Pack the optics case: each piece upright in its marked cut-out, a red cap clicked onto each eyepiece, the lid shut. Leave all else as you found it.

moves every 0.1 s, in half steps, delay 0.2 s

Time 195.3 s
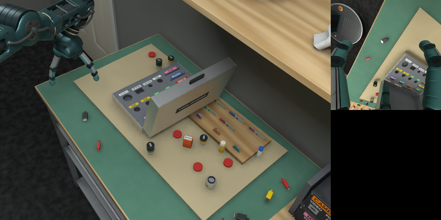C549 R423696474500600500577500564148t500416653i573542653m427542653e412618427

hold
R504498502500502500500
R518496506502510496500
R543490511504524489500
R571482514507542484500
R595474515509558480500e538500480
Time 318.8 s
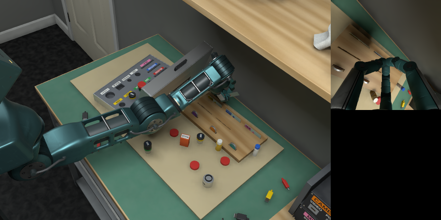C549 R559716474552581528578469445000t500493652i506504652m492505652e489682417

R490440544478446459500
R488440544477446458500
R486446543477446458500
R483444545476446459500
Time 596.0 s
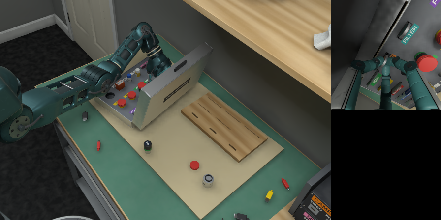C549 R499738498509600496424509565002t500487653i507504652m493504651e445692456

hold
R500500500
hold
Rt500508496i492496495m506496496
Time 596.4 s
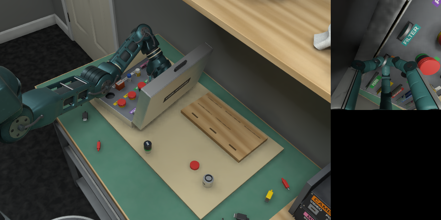C549 R499740498509600496424509565002t500487653i507504652m493504651e445692456

Rt500503499i497498499m502499499
Rt500499500i501500500m499500500
Rt500499500i501501500m499501500
Rt500499500i502501500m498501500
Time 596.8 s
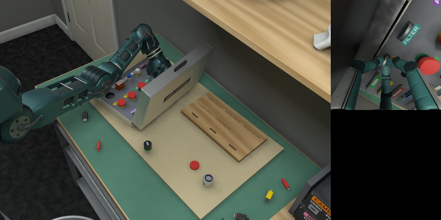C549 R499740498509600496424509565004t500486653i507504652m493504651e445692456

Rt500498500i502501500m498501500
Rt500497499i504502500m496502500
hold
Rt500500499i504502500
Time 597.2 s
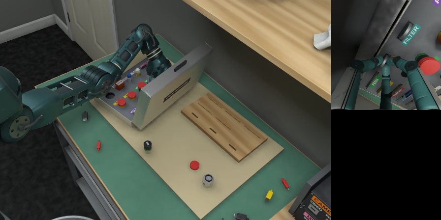C549 R499740498509600496424509565009t500484654i509505652m491505651e445692456

Rm498501501
Rm498501501
Rm498501501
R500498500i501501500
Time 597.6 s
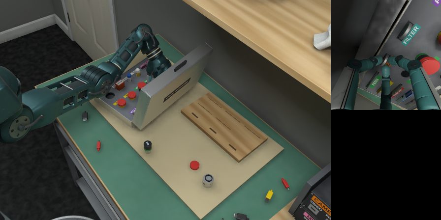C549 R499740498509600496424509565015t500483652i513508652m487508652e445692456

R500490500
R500482500
R500476500
R500478500
R500486500
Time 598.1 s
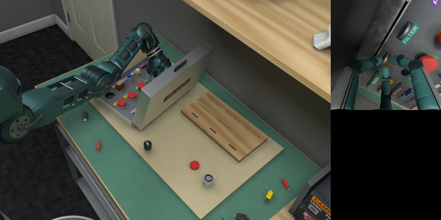C549 R499737498509600496424509565016t500483652i514508652m486508652e445692457

hold
hold
hold
R500478496498494495500t500494500i505503500m494503500
R498452490495488489500t500489500i510506500m489506500
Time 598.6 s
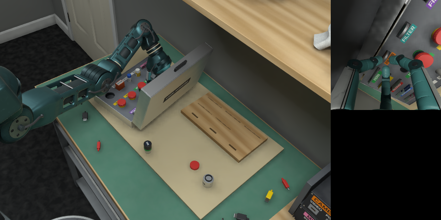C549 R499735498509600496424509565016t500483652i514508652m486508652e445691457

R495422483495482485500t500488500i511506500m489507500
R491402475494480481500
R490386467491476480500
R491378460490476478500
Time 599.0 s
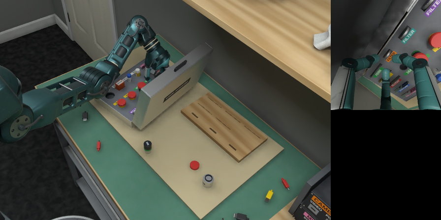C549 R499723495518598495420517557039t500472652i524514652m476514652e442696456

R493378450491480480500
R496384441492482482500
R504394426493486485500
R515410410495490489500
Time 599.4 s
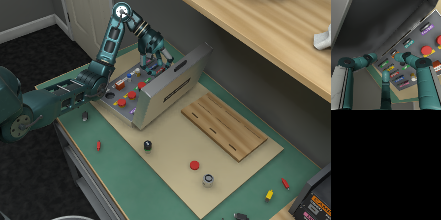C549 R498699486533594494416532543044t500470652i526515652m474515652e440696457

R527436394496494491500
R536464383499494492500
R540496379499496494500
R540522377502496495500
